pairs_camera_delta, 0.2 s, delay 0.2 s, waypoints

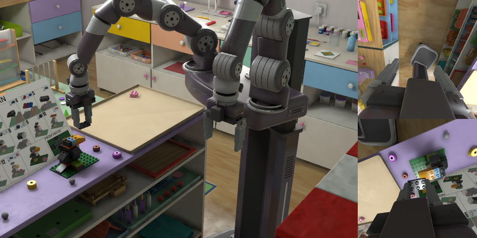R -353 10 1853, -1 89 46, -72 32 -62, 40. L 126 60 1433, -1 89 45, -76 -30 57, 94. Base. Camera 1777, 1 -89 -45

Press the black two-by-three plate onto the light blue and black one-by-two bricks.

R: position x=-38 y=+30 z=-40 rotation rx=-0.4 ry=-6.9 rz=-3.3 grip=-11 | L: position x=+0 y=+0 z=+0 rotation rx=-0.1 ry=+0.2 rz=+0.1 | base forward=+0 left=+0 turn_left=+0.1
